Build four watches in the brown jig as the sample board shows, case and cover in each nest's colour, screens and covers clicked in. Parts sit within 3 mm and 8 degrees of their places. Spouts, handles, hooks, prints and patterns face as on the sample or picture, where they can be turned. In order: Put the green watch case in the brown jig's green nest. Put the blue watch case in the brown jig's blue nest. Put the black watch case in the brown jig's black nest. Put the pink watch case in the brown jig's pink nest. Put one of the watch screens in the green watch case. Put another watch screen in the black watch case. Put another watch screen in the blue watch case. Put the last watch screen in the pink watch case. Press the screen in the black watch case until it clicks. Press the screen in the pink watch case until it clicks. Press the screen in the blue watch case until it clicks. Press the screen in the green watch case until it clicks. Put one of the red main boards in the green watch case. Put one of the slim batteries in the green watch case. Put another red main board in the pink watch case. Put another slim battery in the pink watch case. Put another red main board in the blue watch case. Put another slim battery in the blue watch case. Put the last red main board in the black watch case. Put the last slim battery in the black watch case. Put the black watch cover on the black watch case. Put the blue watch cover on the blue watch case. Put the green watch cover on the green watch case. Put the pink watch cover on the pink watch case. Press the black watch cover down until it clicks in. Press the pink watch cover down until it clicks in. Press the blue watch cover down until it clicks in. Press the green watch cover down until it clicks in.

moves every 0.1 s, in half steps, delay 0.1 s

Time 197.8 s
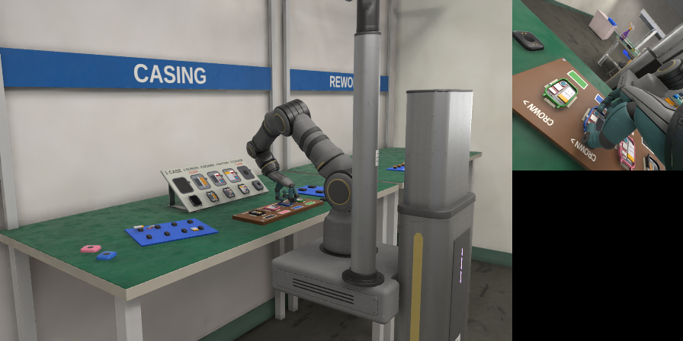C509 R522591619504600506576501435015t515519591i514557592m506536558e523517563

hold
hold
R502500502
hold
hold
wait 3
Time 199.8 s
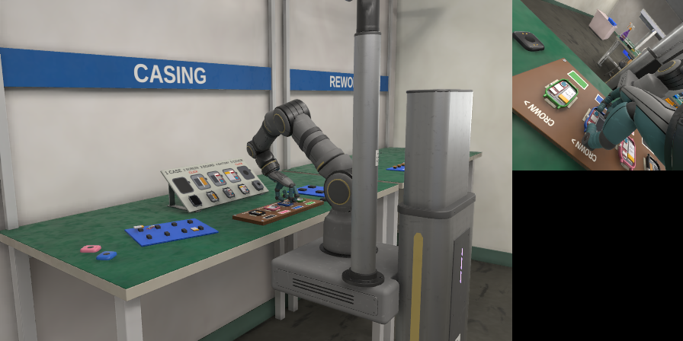C509 R523591620504600506576501435016t514518591i514559592m506536558e523517563

Rt499496500i499507500m500500502
Ri499507499m500500503
Rm500500504
hold
Ri500499500
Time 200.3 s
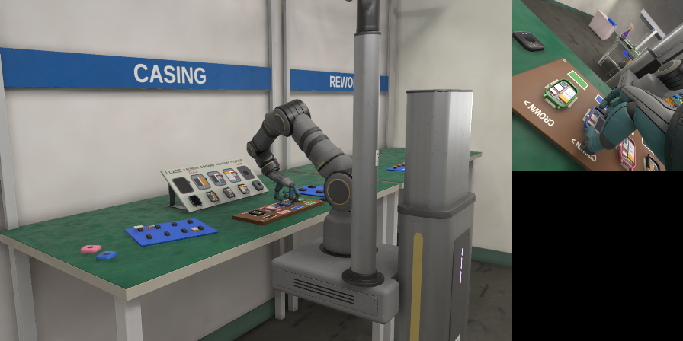C509 R523591620504600506576501435024t513514591i513566591m506536562e523517563

hold
Ri500498500
Rt500501499
hold
Ri500498500
R500498500t500502500m500500498
R500492500i500498500
R500484500500498498500i500498500m500500497
R492472496500492498500i500499500m500500502
R480462489500484498500i500498500m500500502
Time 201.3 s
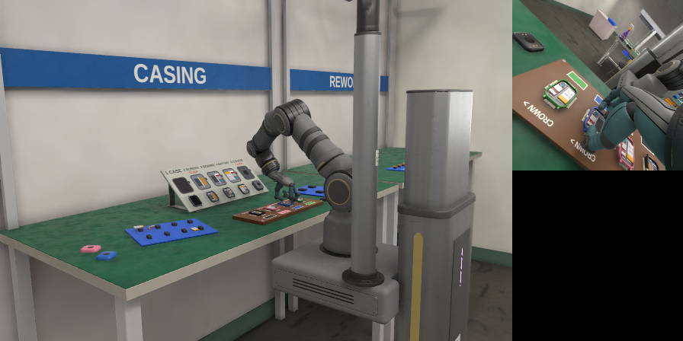C509 R523590619504600506576501435020t513516590i514563591m506536560e523516563

R457454476498470500500t500499500i500501500
R434450463498454498500
R406452448496432498500
R383458437496416496500
R367468427494404496500
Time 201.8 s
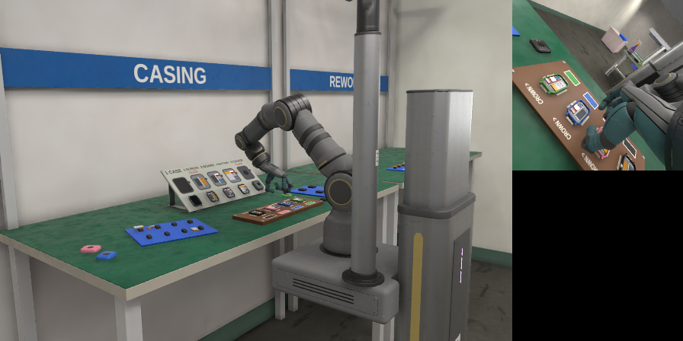C509 R511581613504600506592499460021t513516590i514563591m506536562e522511552

R361482423494400496500
R359492422494398498500
R359498422494398498500
R359498422494398498500
R359498422496398498500
